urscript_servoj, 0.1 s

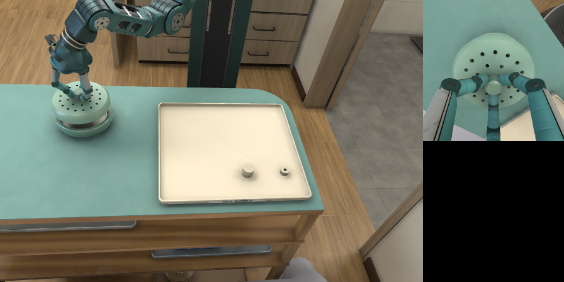R joints 33 48 72 -21 -86 -151, 547 -346 928, 0 0 -100, -40 92 0, 22, tips 0 -18 152, 17 10 151, -18 10 152. Torso joints 627. Base. Camera 1270 21 1609, -67 1 -74, -10 99 10
servoj([0.5678, 0.8340, 1.2612, -0.3711, -1.4927, -2.6355])
rq_move(217)
set_thumb([0.000, -0.018, 0.152])
set_index([0.017, 0.010, 0.151])
set_middle([-0.018, 0.010, 0.152])
set_torso([0.627])
set_base([0.000, 0.000, 0.0000])

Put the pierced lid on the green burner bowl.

servoj([0.5689, 0.8315, 1.2731, -0.3700, -1.5003, -2.6394])
rq_move(242)
set_thumb([0.000, -0.004, 0.145])
set_index([0.002, 0.001, 0.143])
set_middle([0.000, -0.004, 0.141])
set_base([0.000, 0.000, 0.0004])
